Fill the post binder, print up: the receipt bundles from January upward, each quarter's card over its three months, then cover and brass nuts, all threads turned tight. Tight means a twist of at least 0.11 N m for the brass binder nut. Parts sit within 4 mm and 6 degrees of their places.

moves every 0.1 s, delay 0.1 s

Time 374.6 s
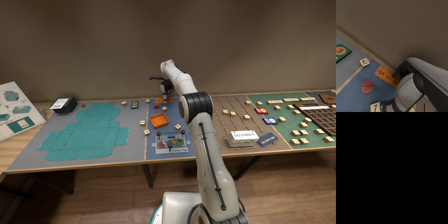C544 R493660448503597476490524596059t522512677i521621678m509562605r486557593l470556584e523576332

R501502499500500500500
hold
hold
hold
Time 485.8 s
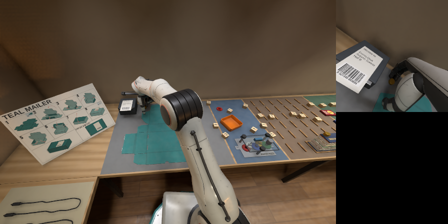C544 R455665429501600491492509599071t522521676i534612678m509612678r486557594l470556584e509562315

R502499491
R501498492
R501495496
R501492500
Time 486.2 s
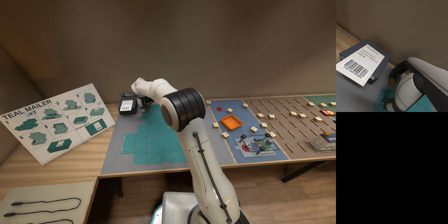C544 R455665425501600491492509599071t522521676i534613678m509612678r486557594l470556584e510561314

R502485502
R503480502501500500500
R509476504503500500500
R514476507505500500500t500503500i500497500m500497500
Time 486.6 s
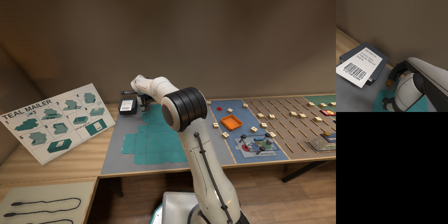C544 R456658427501600493492507599071t522521676i534613678m509612678r486557594l470556584e512558312

R515480507505500501500t500509500i500492500m500491500
R511485505504500501500t500512500i500488500m500488500
R506492503503500500500t500511500i500488500m500488500
Rt500510500i500489500m500489500
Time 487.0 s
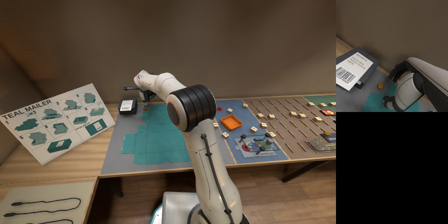C544 R461651430500600500492500600051t522530677i534603678m509602678r486557594l470556584e514555309

Rt500508500i500496500m500495500
Rt500502500i500496500m500496500
Rt500503500i500497500
Rt500506499i499496500m499495499r500500498l500500499
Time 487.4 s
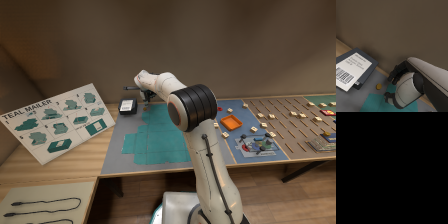C544 R461651430500600500492500600036t522538677i534595678m509594678r486557594l470556584e514555309

Rt500501500i500499500m500499500r500500499l500499500
Rt500506499i499497500m500497499l500500499
Rt499498500i500501500m500502500r500500501l500500501
hold
hold
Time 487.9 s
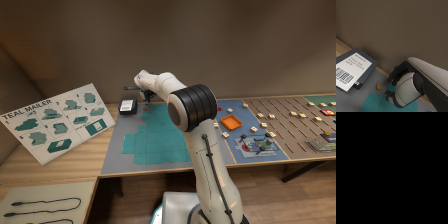C544 R461651430500600500492500600031t521541676i533593678m509593677r486557594l469555585e514555309

R496502501l501500500
R490506502
R486511502
R487514503
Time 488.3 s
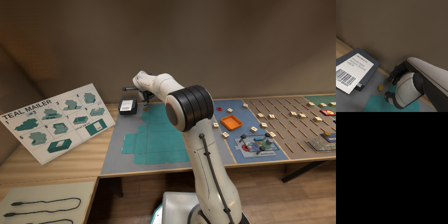C544 R457654431500600500492500600032t521540676i533593678m509593678r486557594l470556585e512558311

R492514501
R496511500
R499505499
hold
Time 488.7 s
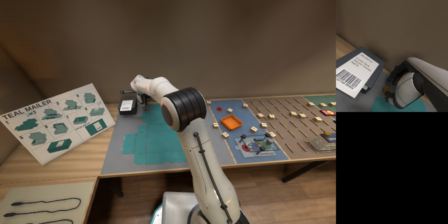C544 R454659432500600500492500600033t521540676i533593678m509593678r486557594l470556585e510560313

hold
hold
hold
R501507500
R502514500
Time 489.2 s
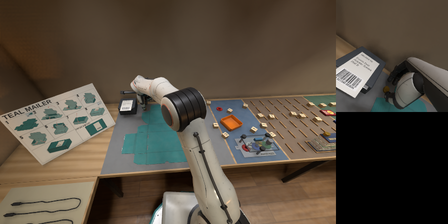C544 R454660432500600500492500600033t521540676i533593678m509593678r486557594l470556585e510561314

R502516499
R501511499
R500506499
hold
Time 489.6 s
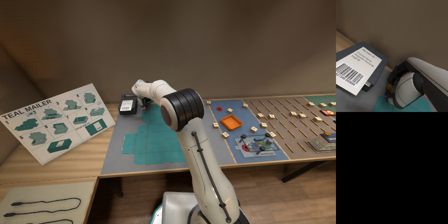C544 R454666432500600500492500600033t521539676i533593678m509593678r486557594l470556585e509562315

hold
R501500499t501502500i500498500m500498500
Rt501504500i500496500m500496500
Ri500496500m500496500
Ri500495500m500496500
Rt500504500i500496500m500496500
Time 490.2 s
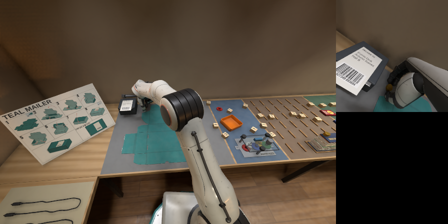C544 R454666432500600500492500600026t521542676i533589678m509589678r486557594l470556585e509562315

Rt500503500i500495500m500496500
Rt500504500i500495500m500496500
Rt500504500i500495500m500496500
Rt500499500i500500499m500496500
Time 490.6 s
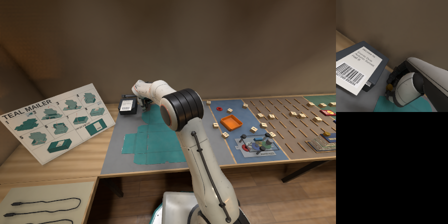C544 R454666432500600500492500600019t521545677i534584678m509584678r486557594l470556585e509562315

Ri500501500m500496500
Rt501503500i500498500m500500499
Rt501509498i499495499m500499499r500500497l500500498
Ri499494499r500500496l501500496
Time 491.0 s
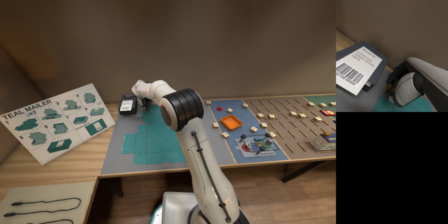C544 R454666432500600500492500600018t521544677i534584678m509583678r486557594l470556585e509562315

Rt500509498m500497499r500500496
Rr500500496l501501496
Ri499494498m500496498r500500496l501501496
Rt501509498r500501496
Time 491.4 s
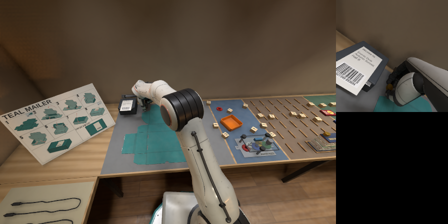C544 R454666432500600500492500600016t521546677i534583679m509583678r486557589l470556580e509562315

R501498499r500501496l500501497
R501497499r500501496l500501497
R501494499
R501490499m500497499r499501496l500501497
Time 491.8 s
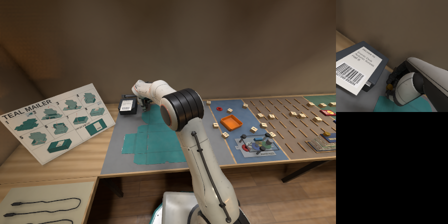C544 R455666432500600500492500600015t521546677i534583678m509582677r486558584l470558575e509562315

R501485500
R500480500
R501474499r500502499l500501499
R504463497500497500500
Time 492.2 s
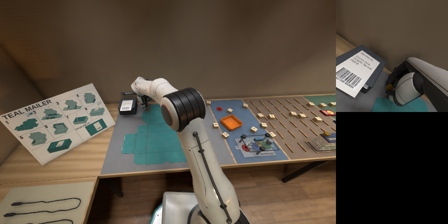C544 R454659432500600500492500600015t521546677i534583678m509583677r486558580l469559573e511560313

R510457495500494500500
R519467491499488500500t502510497r499502499
R528483486499482500500i499494498m499496499
R533491485499480501500t502512497i499493498
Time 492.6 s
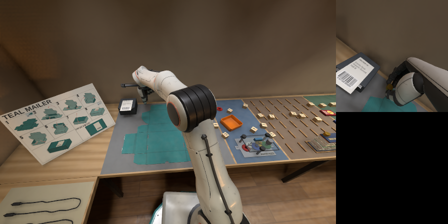C544 R460644429501600500479500598015t521546677i534583678m509583677r486561580l469559572e518552307

R533492485500481501500m500495498
R531494486500481501500
R530496486499481500500
R530496486499481500500
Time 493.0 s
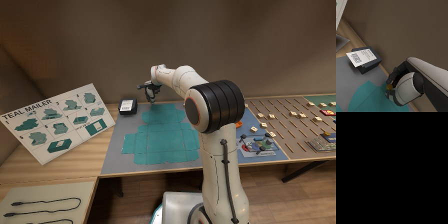C544 R473641423500600501451500587015t521547677i534583679m509582678r485561579l469560572e527547302

R532496485499480501500
R533495485499480501500
R536495484499478500500
R540494482499474500500
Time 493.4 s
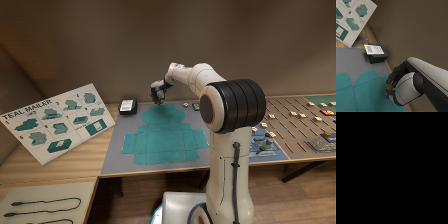C544 R489639416500600501423499564015t521547677i535583679m509582678r485561579l469560572e534545300

R543494480498472500500
R546494478498471500500
R550494477498469500500
R551493477497467500500
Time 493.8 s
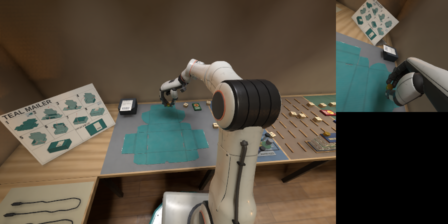C544 R506637409500600502405499530015t521547677i535583679m509582678r485561579l469560572e541546302

R549494477497468499500
R547495478497470499500
R542495481497474499500
R531496486497481499500
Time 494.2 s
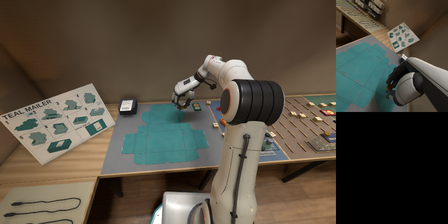C544 R527634399499600503401499484015t521547677i535583679m509582678r485561579l469560572e547550308

R520498490497487499500
R510499494497493498500
R504501498
R501501499498500499500
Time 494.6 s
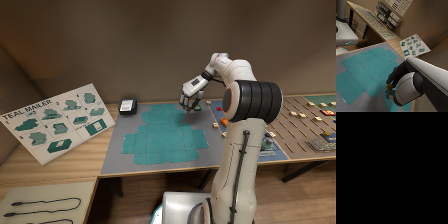C544 R534633396499600501405500467015t521547677i535583679m509582678r485561579l469560572e548552310

hold
B500499500
B499496500
Rt501509498i498494498m499497499 B499492500
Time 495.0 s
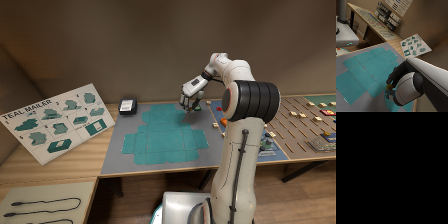C544 R534633396500600500405500468015t521547677i535583679m509582678r485561579l469560572e549552310

Rt501508498 B498486500
B498480500
B497475500
B496471500
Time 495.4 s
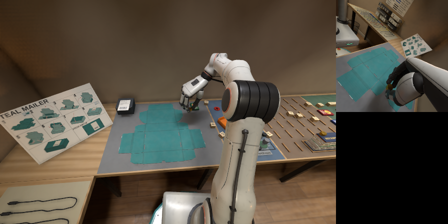C544 R534633396500600500405500468015t521546677i534583679m508582678r485561579l469560572e550552310

B496466500
B495461500
Rt501509498 B495456500
Rt501509497 B494453500
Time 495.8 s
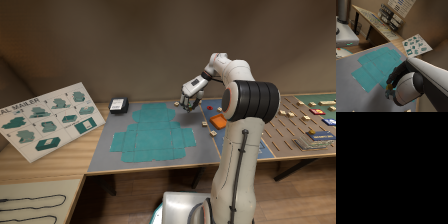C544 R534633396500600500405500468015t521546677i534583679m508582678r485561579l469560572e551552310

Rt501510497 B494449500
R500499499i499493497 B493445499
B493442499
B492439500
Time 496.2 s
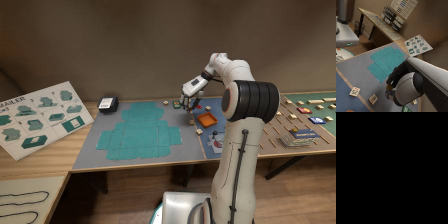C544 R534633396500600500405500468015t521547676i534583678m508582678r485561579l469560572e551552310

Rt501510497m500496498 B492436500
Rt501511497 B492433500
B492432500
Ri498493498 B491430500
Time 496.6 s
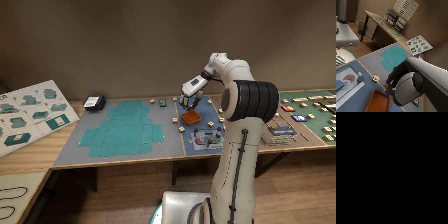C544 R534633396500600500405500468015t521547676i534582678m508582677r485561579l469560572e552552310

B491429499
B491427500
B491428500
B491428500
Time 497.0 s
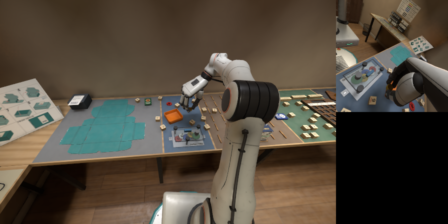C544 R534633396500600500405500468015t521547676i534583678m508582677r485561579l469560572e552552310

B491428499
B491430500
B491431500
B492432500
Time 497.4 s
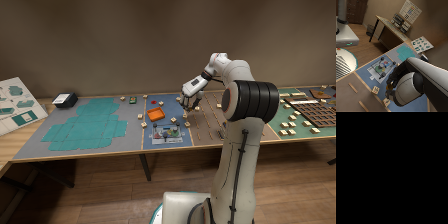C544 R534633396499600500405499468015t521547676i534583678m508582677r485561579l469560572e552552310

B492433499
B492435499
B492439500
B493442500
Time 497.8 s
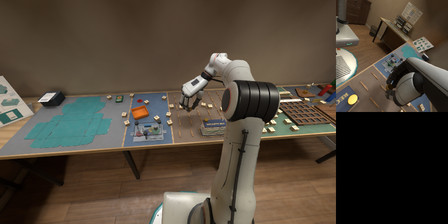C544 R534633396499600500405499468015t521547676i534583678m508582677r485561579l469560572e551552310

B493446500
B494449500
B494452500
B494456500
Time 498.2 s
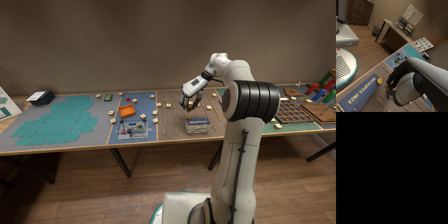C544 R534633396499600500405499468015t521547676i534583678m508582677r485561579l469560572e551552310

B495461500
B496466500
B497470500
B497475500
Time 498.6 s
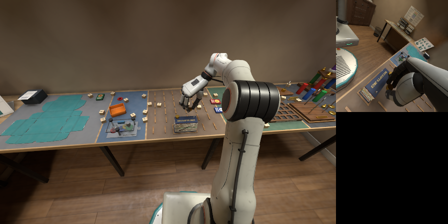C544 R534633396499600500405499468015t521547676i534583678m508582677r485561579l469560572e550552310

B497481500
B498486500
B499491500
B500496500
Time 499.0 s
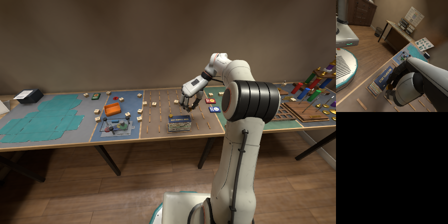C544 R534633396499600500405499468015t521547676i534583678m508582677r485561579l469560572e548552311

hold
hold
R489499500
R480501502
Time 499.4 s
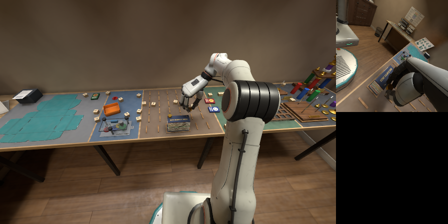C544 R534633396500600500405500468015t521547676i534583678m508582677r485561579l469560572e547552311

R481506502
R488511501
R494508499501500500500
hold
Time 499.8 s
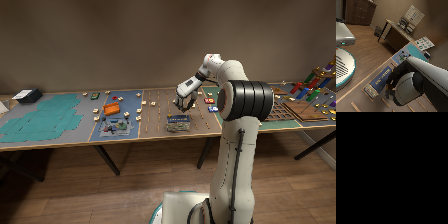C544 R526637397500600500405500468015t521547676i534583678m508582677r485561579l469560572e545552311

hold
hold
hold
hold
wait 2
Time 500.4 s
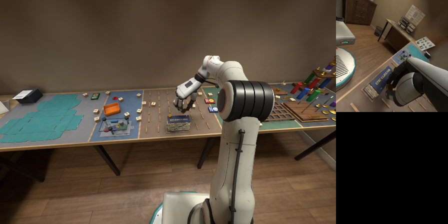C544 R526637397500600500405500468015t521547676i534583678m508582677r485561579l469560572e545552311

hold
hold
hold
R500500499
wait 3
R503500495
R506501491
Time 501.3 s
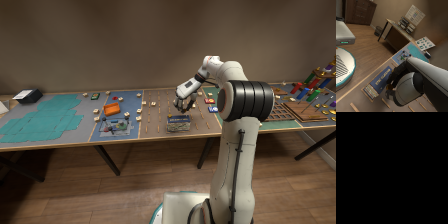C544 R526637397500600500405500468015t521547676i534583678m508582677r485561579l469560572e546552310

R507501490
R507501490
R505503493499500500500
R503503496
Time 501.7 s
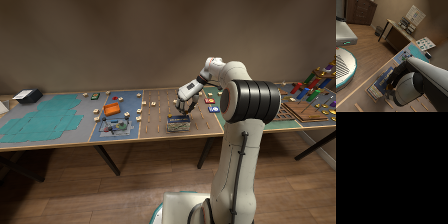C544 R529638393500600501405500468015t521547676i534583678m508582677r485561579l469560572e546550308

R501502498
hold
R500499499
hold
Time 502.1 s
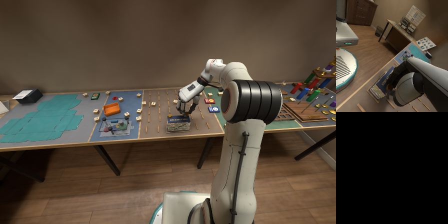C544 R529639392500600500405500468015t521547676i534583678m508582677r485561579l469560572e546550308

hold
R501501499
R501502499
R500503499
R500503499
R500503499
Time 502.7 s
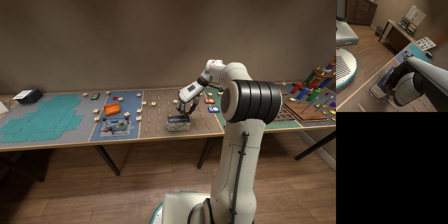C544 R529640392500600500405500468015t521547676i534583678m508582677r485561579l469560572e546550308

R500503499
R500503499
R500502499
R500499499
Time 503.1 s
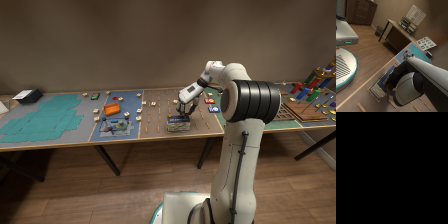C544 R529642392500600500405500468015t521546676i534582678m508582677r485561579l469560572e546551309

hold
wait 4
R501500499501521500500t502513496i498492497
R500500499501541500500t502514496i498491497m500495498
R500500498501550500500
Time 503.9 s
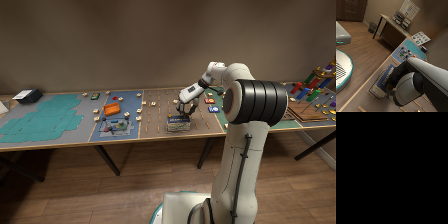C544 R529642393500600499400500497015t520546676i533582678m508582677r485561579l469560572e547546301

R500500499501551500500
R500500499502548500500
R500500499502544500500
R500500499502539500500
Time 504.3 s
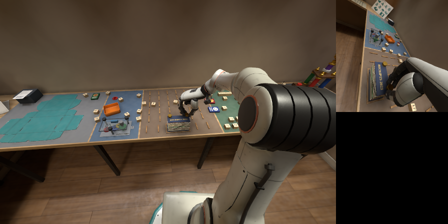C544 R529642393500600499423501564014t520546676i533581678m508582677r485561579l469560572e543538282

R500500499502533500500
R500500499502529499500
R500500499501525499500
R500500500501523499500
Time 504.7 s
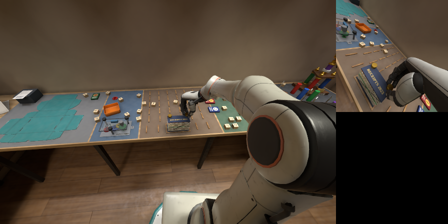C544 R530642393499600499459500591014t520546676i533581678m508582677r485561579l469560572e541536270

R500501500501521499500
R500500500501518499500
R500500500501517499500
R500501500501517499500
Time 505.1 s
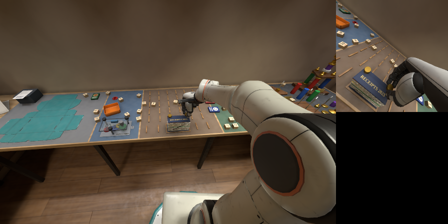C544 R530642393500600500487500599014t520546676i533581678m508582677r485561579l469560572e540536266

R500500500500517500500
R500500500500517500500
R500501500500517499500
R500501500500519499500
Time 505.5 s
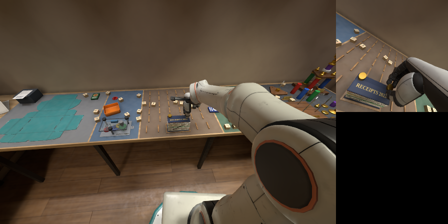C544 R530642393499600500514500599014t520546676i533581678m508582677r485561579l469560572e540535265

R500501500500521499500
R501501500500525499500t504515496
R501501501500531500500
R501500501500535500500
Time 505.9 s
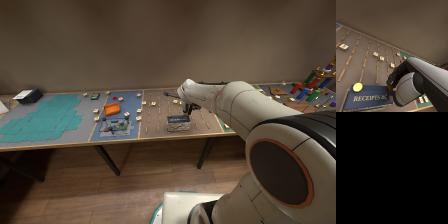C544 R530642393499600501550500587014t520546676i533581678m508582677r485561579l469560572e538536268

R502500501499541499500
R502500501499545499500
R502500501499549499500
R502500501499550499500
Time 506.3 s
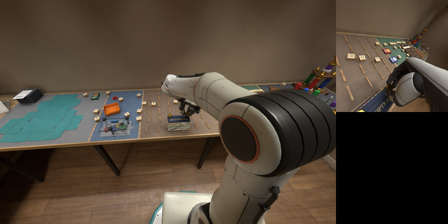C544 R530641393499600501593500537015t520546676i533581678m508581677r485561579l469560572e532539283

R502500501499553499500
R503500500499554500500
R503500500499554500500
R503500499499554500500
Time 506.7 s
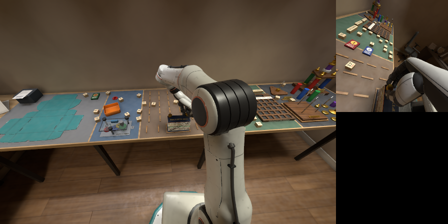C544 R530642393500600502591500458014t520546676i533581678m508581677r485561579l469560572e527549305

R502500499499555501500
R502500500499553501500
R503500500499541501500t502508498i499496499m500498499
R503500500500519501500t501500500i500499500m500499500
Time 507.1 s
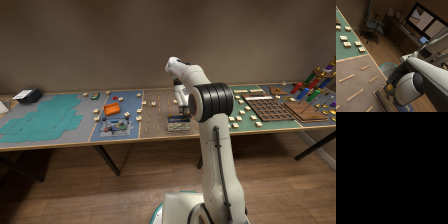C544 R530642392501600500538500407015t519546676i533581678m508582677r485561579l469560572e530560320

Rt500499500i500501500m500501500
R503499499500499500500t501498500i500502500m500501500
R502499500500486500500t501498500i500503500m500502500
R499499500500464500500t501498500i500503500m500502500
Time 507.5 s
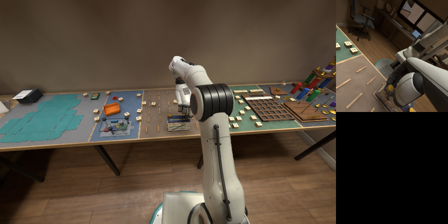C544 R530642392500600500542500409020t520543677i533583678m508585678r485561579l469560572e529559319

R498498499500450500500t500498500i500503500m500502499
R499497499500445499500t500499500m500502499
R500498499501446499500t500501500i500503500m500503500r500499502l500499502
R500498498501447499500t501502500i500503500r501496505l500497504
